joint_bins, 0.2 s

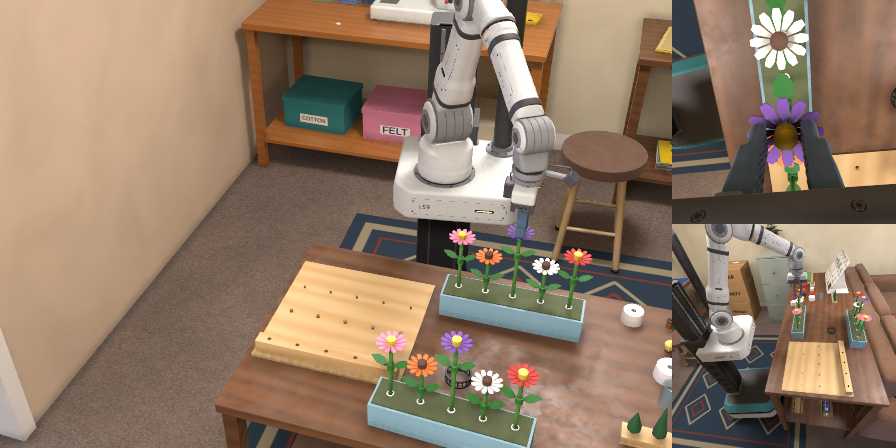R joints -23 16 106 0 58 -58, 499 188 258, -1 0 -100, 99 -15 -1, 25. Torso joints 520. Base. Camera 1943 80 1279, -80 -16 -58, -18 98 -3

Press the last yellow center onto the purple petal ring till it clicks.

128 127 127 128 130 128 74 128 128 128 128
